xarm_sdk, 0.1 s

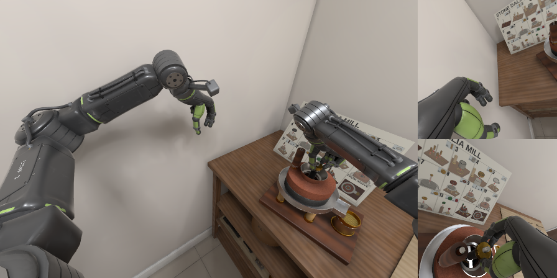R 632 -86 220, 1 0 -100, 58 -82 1, 23, tips 9 29 123, 25 67 125, 6 67 125, -10 43 56, -22 42 51. L 516 279 327, -1 0 -100, -100 10 1, 40, tips 15 -19 125, 24 -74 125, 6 -74 125, -10 -40 66, -22 -39 59. Base. Head 28 36. Camera 103 41 621, 72 38 -58, 47 -89 0
right.set_servo_cartesian([631.8, -86.3, 220.0, 179.7, -0.2, 35.4])
right.set_gripper_position(201)
right.move_thumb(9.4, 29.0, 123.4)
right.move_index(25.0, 66.6, 124.8)
right.move_middle(6.3, 66.9, 124.8)
right.move_ring(-10.2, 42.8, 56.2)
right.move_little(-21.9, 42.3, 51.3)
left.set_servo_cartesian([516.4, 279.3, 326.7, 179.5, 0.2, -95.6])
left.set_gripper_position(352)
left.move_thumb(15.2, -19.2, 124.6)
left.move_index(23.7, -74.3, 125.2)
left.move_middle(6.3, -73.7, 124.7)
left.move_ring(-9.9, -40.2, 66.0)
left.move_little(-21.6, -39.2, 59.3)
base.move(0.0, 0.0, 0.0)
head.move(27.7, 35.6)

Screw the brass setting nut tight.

right.set_servo_cartesian([631.5, -85.5, 221.5, 179.7, -0.1, 35.3])
right.set_gripper_position(80)
right.move_thumb(12.3, 33.0, 122.4)
right.move_index(24.5, 64.6, 124.3)
right.move_middle(6.3, 64.9, 124.3)
right.move_ring(-10.4, 43.1, 56.1)
right.move_little(-21.4, 41.9, 51.6)
left.set_servo_cartesian([516.4, 280.1, 326.6, 179.5, 0.1, -95.6])
left.move_thumb(15.0, -19.1, 124.3)
left.move_index(23.7, -74.1, 125.1)
left.move_middle(6.3, -73.9, 124.8)
left.move_ring(-9.9, -40.1, 66.0)
left.move_little(-21.2, -39.0, 59.3)
